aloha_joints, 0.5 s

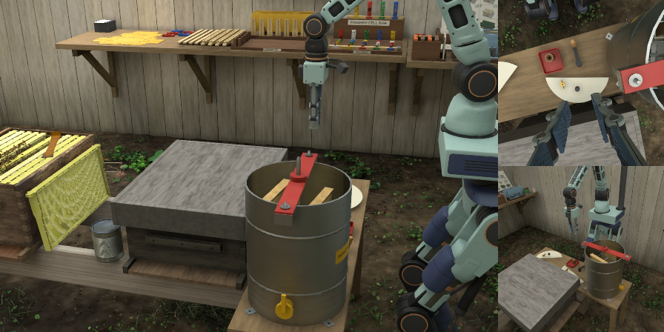R joints -12 19 -14 112 6 51 -5, 462 -1 441, -1 1 -100, 1 100 1, 34. Torso joints 374. Base. Camera 232 1605 1000, 24 -88 -40, -97 -25 -2
[-0.208, 0.326, -0.250, 1.952, 0.111, 0.884, -0.095, 0.24, 0.374, 0.000, 0.000, 0.000]

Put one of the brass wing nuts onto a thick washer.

[0.021, 0.471, -0.273, 1.968, 0.182, 0.735, -0.398, 0.24, 0.374, 0.000, 0.000, 0.000]
